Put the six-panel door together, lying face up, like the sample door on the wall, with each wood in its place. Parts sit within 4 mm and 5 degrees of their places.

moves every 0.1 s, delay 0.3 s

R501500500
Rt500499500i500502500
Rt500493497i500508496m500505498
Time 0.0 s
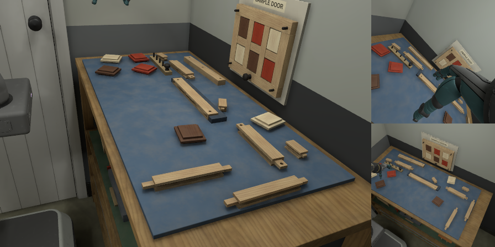C529 R446539516500600500593500538081t513490603i518589604m503590605e354505467

Rt499487493i500515491m500512493
Rt500483489i500518489m500517489
Rt499485489i500516488m500516488
Rt499491491i500509492m500511491
Rt499496495i500506493
Ri500503496
Rt502499499
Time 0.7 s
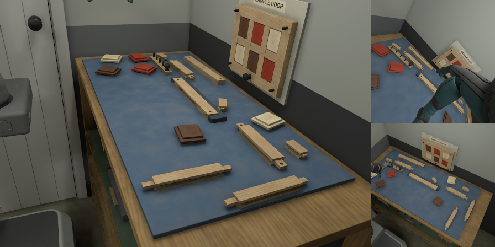C529 R446539516500600500593500538081t512473594i518605596m503605596e355505467

R503501500
R509504501
R522511503
R537521506501500501500
R552534507
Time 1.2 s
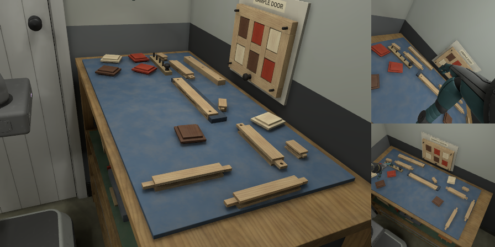C529 R446539516500600500593500538081t513469589i518610589m503611591e355505467

R565546507
R572557504501500500500
R574566500
R572571495501501499500
R564572491500502499500
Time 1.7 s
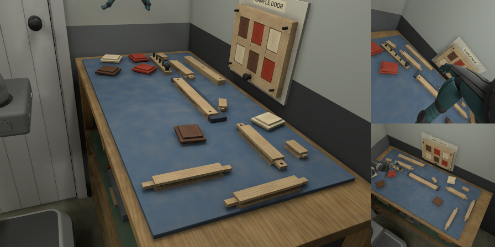C529 R460548518499600501593501538081t513469589i518610589m503611591e367506472

R554567489
R541556489499502498500
R527540492
R515522495
hold
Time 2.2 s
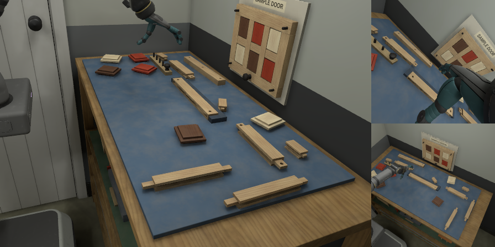C529 R487575516499600501593501537081t513469589i518610589m503611591e391516478

hold
R501500499500500500500
hold
hold
R500500500 B500499500
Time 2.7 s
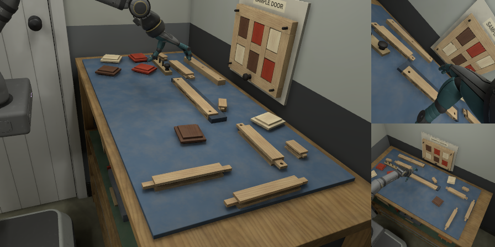C529 R494585513500600500593500536081t513469589i518610589m503611591e398521479

B502494500
B504485500
B506476500
B508467500
B511460501
B513453501
B515446501
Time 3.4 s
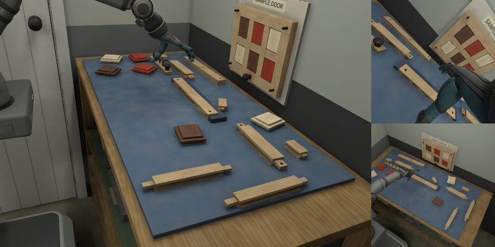C529 R497585509500600500593500536081t513469589i518610589m503611591e401521474

B516440500
B517436501
B517433501
B518431501
B518429500
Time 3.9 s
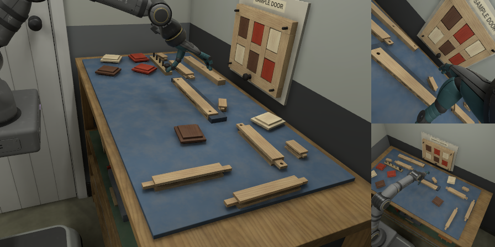C529 R513585488500600500593500536081t513469589i518610589m503611591e417521453

B519429501
B518431501
B518434501
B517437501
B516441501
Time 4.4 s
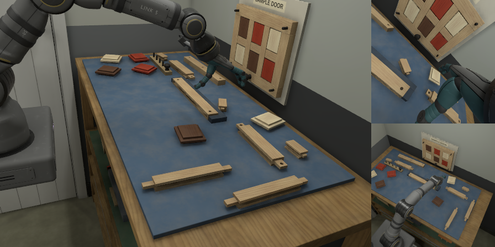C529 R536585459500600500593500536081t513469589i518610589m503611591e439521424

B514447500
B512454500
B510462500
B508470501
B506478500
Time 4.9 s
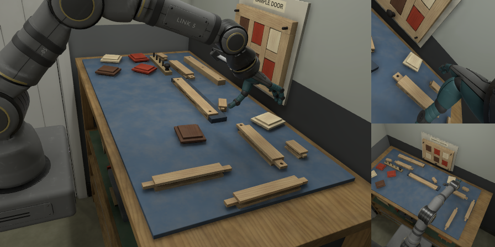C529 R556585433500600500593500536081t513469589i518610589m503611591e460521398

B503486500
hold
hold
hold
hold
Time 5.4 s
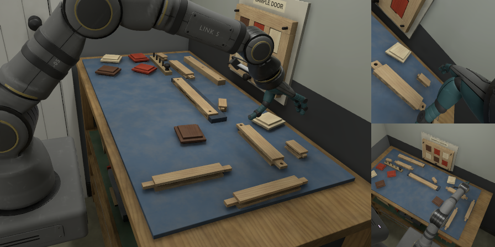C529 R565586421500600500593500536081t513469589i518610589m503611591e469521386

hold
B500502500
B501512502
B502527504
B503539505
